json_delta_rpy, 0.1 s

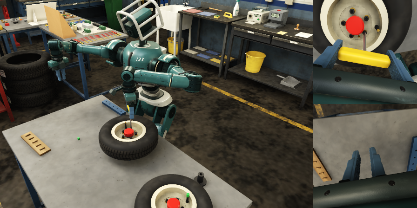R 419 -322 243, 0 1 -100, -100 3 0, 20. L 395 235 219, 1 -1 -100, -58 -81 0, 84. Base. Camera 1142 1002 922, -66 -53 -53, -63 78 1

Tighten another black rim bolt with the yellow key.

{"left": {"position": {"x": -0.1, "y": 0.4, "z": 3.0}, "rotation": {"roll": -0.2, "pitch": 0.0, "yaw": 0.9}, "grip": 0.68}}
